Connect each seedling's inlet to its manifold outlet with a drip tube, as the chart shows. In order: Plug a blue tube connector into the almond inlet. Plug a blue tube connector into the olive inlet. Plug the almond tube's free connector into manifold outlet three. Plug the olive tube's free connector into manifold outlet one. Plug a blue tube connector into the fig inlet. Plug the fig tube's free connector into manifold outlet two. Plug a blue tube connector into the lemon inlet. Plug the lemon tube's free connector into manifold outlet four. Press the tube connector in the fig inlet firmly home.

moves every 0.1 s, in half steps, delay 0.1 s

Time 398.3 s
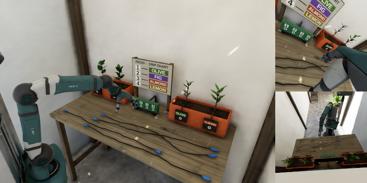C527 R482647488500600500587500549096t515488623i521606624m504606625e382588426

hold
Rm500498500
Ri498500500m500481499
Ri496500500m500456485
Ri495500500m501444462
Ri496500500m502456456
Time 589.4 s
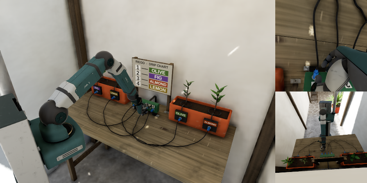C527 R521682538581536547454588511015t517526606i517568607m506544578e458563474

R465432422
R461434426500504500500m500499498
R465442437
R473454450
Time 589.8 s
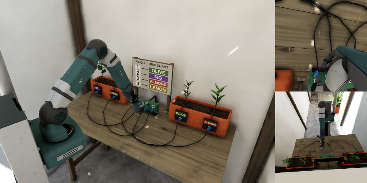C527 R515670525582536545454588512015t517526606i517568607m506544576e453550466

R485474471
hold
hold
hold
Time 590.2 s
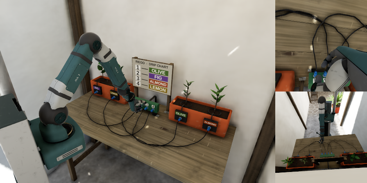C527 R511664519582536544454588513015t517526606i517568607m506543575e449544460

hold
hold
R488500510506512509500t500502500i500498500
R473500524515524517500t500509497i501492497m500500498
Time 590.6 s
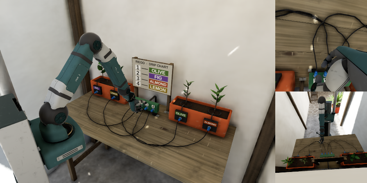C527 R511664518582536544454588513015t517526606i517568607m506543575e448544461

R466500530518530522500t500503499i500497499m500500499
R464500532518530522500t501511496i502490496m500500498
R466500530518530524500t500499501i500499501m500500501
R464500530516530523500t501506498i501492497m500500498
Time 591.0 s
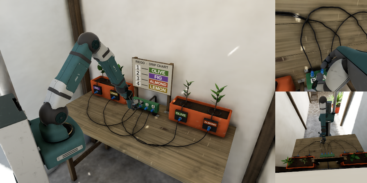C527 R505665523584543532447579531006t517532604i518562606m506543573e446544463

R464500530516530523500t500495503i499505503m500500502
R466500530516530521500
R468500531516530521500i499506503
R466500530516530523500
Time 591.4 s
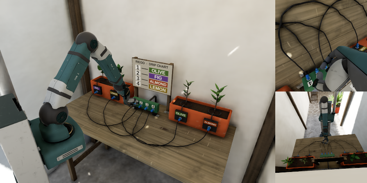C527 R498665528582553520445565552005t518532606i518562607m506543574e443544465

R466498530516530523500
R466498530514530523500
R468500529514530523500
R468500529514532523500
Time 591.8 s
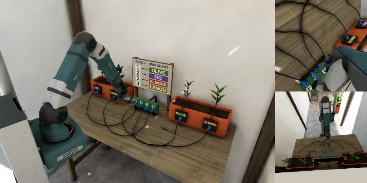C527 R491665534575566507450548572009t518530607i518564608m506543575e440544467

R468500529514532523500
R468500529514532523500
R468500529514532523500
R469500527512530523500
